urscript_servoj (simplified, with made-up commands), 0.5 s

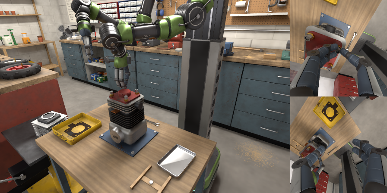R joints 22 15 107 41 -106 121, 535 -335 384, 0 0 -100, -59 -81 0, 70, tips 0 -45 145, 12 43 147, -12 43 146. L joints -34 37 50 32 -112 56, 508 -138 259, 0 0 -100, -96 -28 0, 5, tips 0 12 145, 12 -10 146, -12 -11 146. Torso joints 830. Base. Camera 1027 395 549, -71 -56 -44, -61 79 -4
right: servoj([0.3924, 0.2593, 1.8721, 0.7073, -1.8479, 2.1117])
right: rq_move(113)
right: set_thumb([0.000, -0.045, 0.145])
right: set_index([0.012, 0.043, 0.147])
right: set_middle([-0.012, 0.043, 0.146])
left: servoj([-0.6007, 0.6541, 0.8686, 0.5634, -1.9508, 0.9778])
left: rq_move(245)
left: set_thumb([0.000, 0.012, 0.145])
left: set_index([0.012, -0.010, 0.146])
left: set_middle([-0.012, -0.011, 0.146])
set_torso([0.830])
set_base([0.000, 0.000, 0.0000])

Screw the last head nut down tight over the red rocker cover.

left: servoj([-0.5817, 0.4229, 1.2491, 0.6608, -1.4448, 1.8810])
left: rq_move(218)
left: set_thumb([0.000, 0.019, 0.145])
left: set_index([0.012, -0.017, 0.146])
left: set_middle([-0.012, -0.017, 0.147])
